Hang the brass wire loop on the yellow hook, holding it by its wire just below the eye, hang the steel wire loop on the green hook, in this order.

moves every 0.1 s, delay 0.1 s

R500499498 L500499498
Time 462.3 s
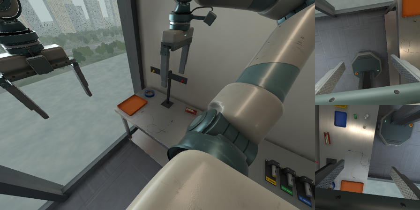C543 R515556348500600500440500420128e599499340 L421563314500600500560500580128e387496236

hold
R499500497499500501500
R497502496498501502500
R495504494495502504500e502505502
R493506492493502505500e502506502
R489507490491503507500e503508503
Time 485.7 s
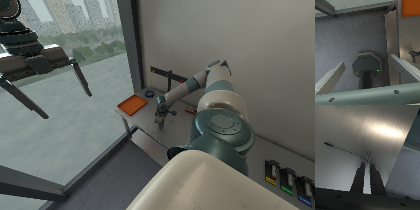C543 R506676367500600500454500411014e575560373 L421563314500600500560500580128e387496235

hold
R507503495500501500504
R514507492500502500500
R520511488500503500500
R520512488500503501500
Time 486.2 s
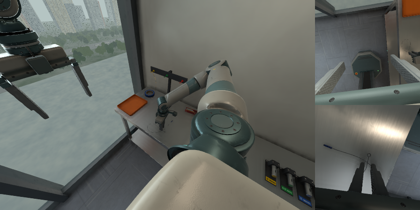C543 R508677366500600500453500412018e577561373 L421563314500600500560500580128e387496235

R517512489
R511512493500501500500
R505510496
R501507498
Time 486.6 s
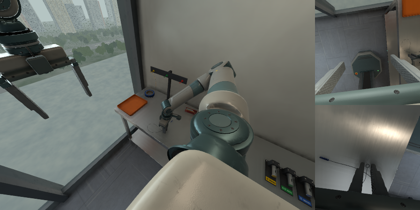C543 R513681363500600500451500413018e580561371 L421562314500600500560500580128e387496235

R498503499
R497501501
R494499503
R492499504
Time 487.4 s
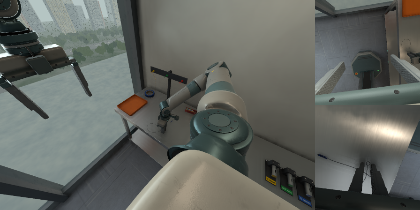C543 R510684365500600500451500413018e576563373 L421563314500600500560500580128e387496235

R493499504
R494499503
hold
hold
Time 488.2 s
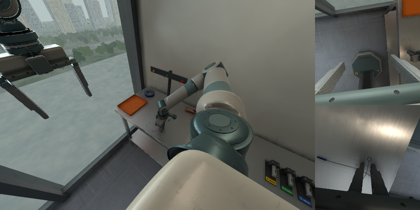C543 R507684367500600500451500413018e573563374 L421563314500600500560500580128e387496235

hold
hold
hold
hold
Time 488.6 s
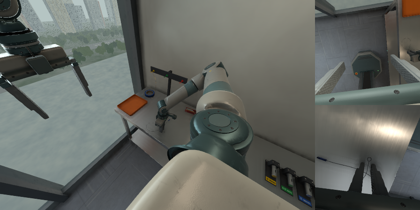C543 R507684367500600500451500413018e573563374 L421563314500600500560500580128e387496235

hold
hold
hold
hold
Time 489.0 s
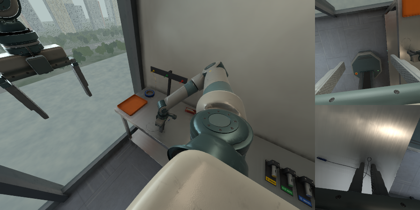C543 R507684367500600500451500413018e573563374 L421563314500600500560500580128e387496235

hold
hold
hold
hold
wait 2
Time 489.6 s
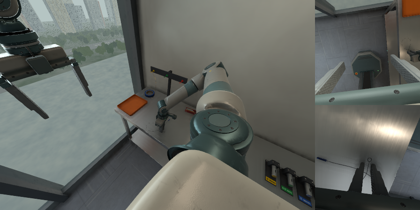C543 R507684367500600500451500413018e573563374 L421563314500600500560500580128e387496235

R498499499
R496499500500500500497
R495499500
R497499500500500500497
R499499499
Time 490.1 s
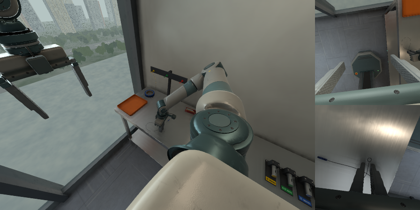C543 R506684367500600500451500413012e572563375 L421563314500600500560500580128e387496235

R500499499501500500497
hold
R500499498500500500497
hold
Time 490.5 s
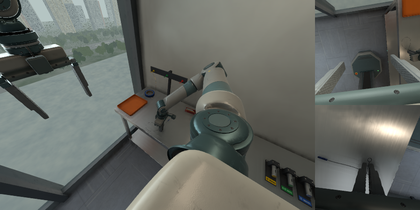C543 R506684367500600500451500413001e572563375 L421563314500600500560500580128e387496235

R500498499
R500496499
R500492499
R501486499
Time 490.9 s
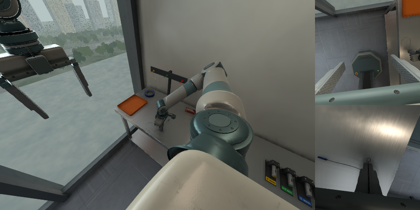C543 R506683367500600500451500413001e572563375 L421563314500600500560500580128e387496235

R501482499
R501482499
R500484498
hold
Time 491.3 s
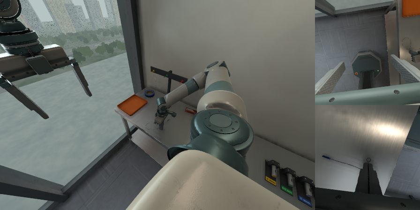C543 R506678367500600500451500413001e575562374 L421563314500600500560500580128e387496235

hold
R500498499
hold
hold
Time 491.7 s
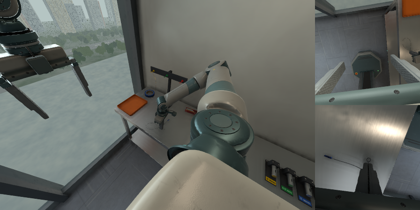C543 R506676367500600500451500413001e576561373 L421563314500600500560500580128e387496235

R500495500500499499500
R501492500500498498500
R501487501499496496500
R502483502499495493500
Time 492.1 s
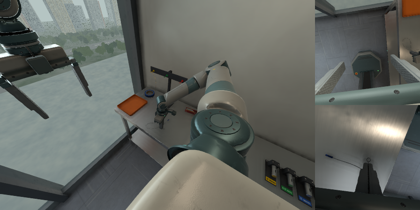C543 R506675367502600499452500412001e576561373 L421563314500600500560500580128e387496235

R502478504498493491500
R502473506498491489500
R502467508497489487500
R503463509497487485500
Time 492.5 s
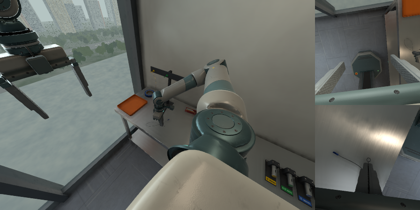C543 R506667369512599498460503408001e573560374 L421563314500600500560500580128e387496235

R504460511498485484500e472488511
R504459513499484483500e470488511
R503458515500484482500
R503458516500483482500
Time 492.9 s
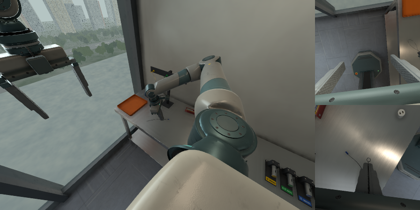C543 R508654374531595499478506403001e566556377 L421563314500600500560500580128e387496235

R503459518501483483500
R503459520502483483500
R502460521502483484500
R501461523503482484500
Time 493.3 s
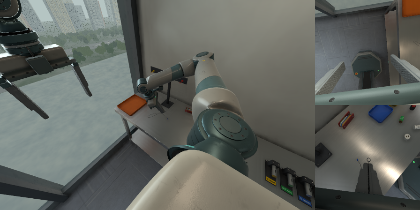C543 R509640381548587509500510400001e557553380 L421563314500600500560500580128e387496235

R500462524504482484500e474486505
R500463525504482485500e476485504
R499463526505481485500
R499464528505481486500
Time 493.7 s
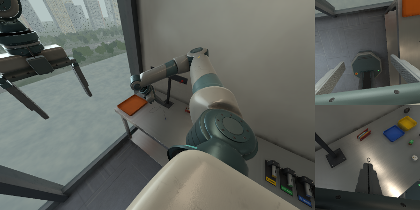C543 R508628389560577523523512403001e549549382 L421563314500600500560500580128e387496235

R499466530506481487500e485482501
R498467531506481488500e484476499
R497467533507480488500e488475499
R495468533507480488500e490477498
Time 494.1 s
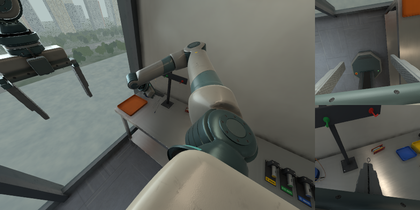C543 R508616400563565542546512412001e544542382 L421563314500600500560500580128e387495235

R495470534507480490500
R495474533507481491500
R496477530507483492500
R496480527506486494500
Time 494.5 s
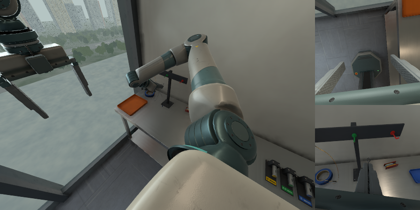C543 R506606413558554561567512426001e544535381 L421562314500600500560500580128e387495235

R496484522505488495500
R496486518504490496500
R498490512503492497500
R499493508502495498500
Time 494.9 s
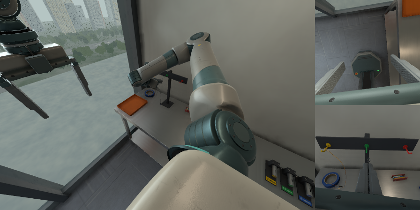C543 R504601421552547571577511437001e546533380 L421562314500600500560500580128e387495235

R499496504
R499497501501499500500
hold
hold
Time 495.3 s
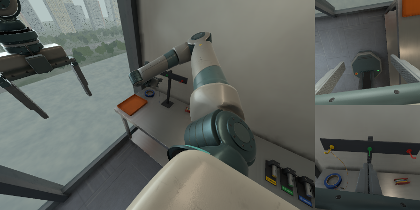C543 R504600423550546574579511440001e547533380 L421562314500600500560500580128e387495235

R501499498
hold
hold
hold
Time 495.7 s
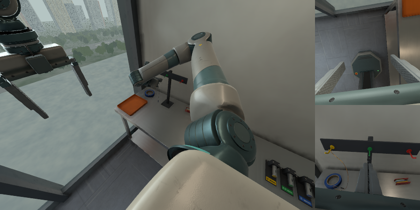C543 R504600422550546574579511440001e547533380 L421562314500600500560500580128e387495235

hold
hold
hold
hold
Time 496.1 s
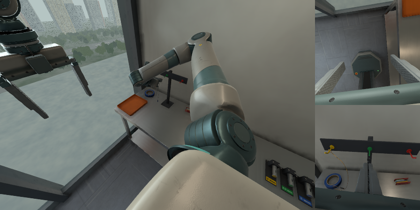C543 R504600422550546574579511440001e547533380 L421562314500600500560500580128e387495235

hold
hold
hold
hold
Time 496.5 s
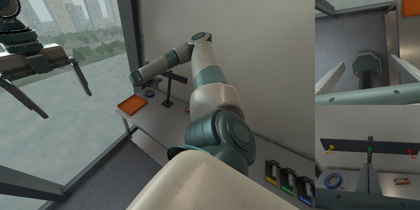C543 R504600422550546574579511440001e547533380 L421562314500600500560500580128e387495235

hold
R501499498500499500500
R501498499500498500500
R502498499500497500500
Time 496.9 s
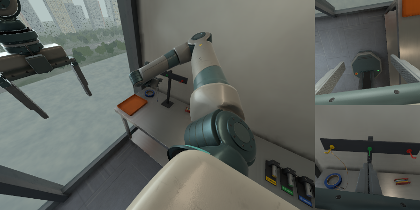C543 R504600422549546574579511440001e547533380 L421562314500600500560500580128e387495235

R502498499500496500500
R502499499500494500500
R502499500500493500500
R503498501500492500500e519509498
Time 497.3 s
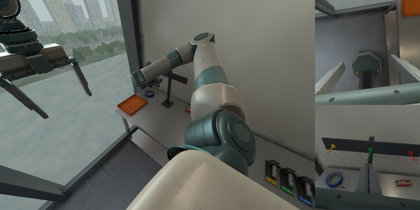C543 R505600423545546577583511445001e550533380 L421562314500600500560500580128e387495235

R503498501500491500500
R504498501501489500500e528517496
R504498501501488500500e531519494
R504498501501487500500e534522492
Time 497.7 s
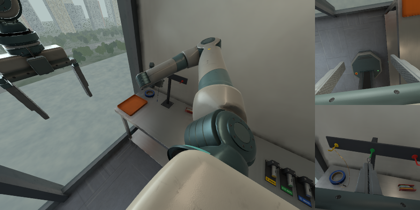C543 R506601424536546581588511455001e558538379 L421563314500600500560500580128e387496235

R504498501500487500500e535521490
R504498501500488500500e534520489
R503498501500489500500e531518489
R503497500501490500500
